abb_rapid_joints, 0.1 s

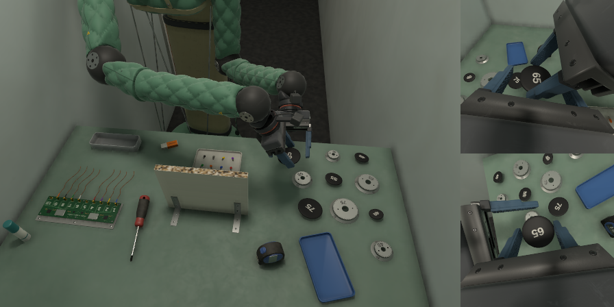R joints 53 -19 -77 69 58 -68 160, 575 562 166, -8 51 -86, 99 15 0, 64. L joints -6 -6 42 126 33 -61 137, 571 559 163, 88 16 -44, 9 -98 -16, 93. Torso joints 856. Camera 1135 584 843, -59 -21 -78, -28 96 -5
T_ROB_R: MoveAbsJ [52.8,-18.7,-77.3,68.7,57.5,-68.0,160.4], vmax, fine, tool0;
T_ROB_R: g_MoveTo 63.6;
T_ROB_L: MoveAbsJ [-6.2,-5.9,41.9,125.6,33.0,-61.4,136.9], vmax, fine, tool0;
T_ROB_L: g_MoveTo 92.6;
Set_torso [855.9];

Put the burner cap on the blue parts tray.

T_ROB_R: MoveAbsJ [52.8,-18.7,-77.3,68.8,57.6,-68.0,160.4], vmax, fine, tool0;
T_ROB_R: g_MoveTo 53.8;
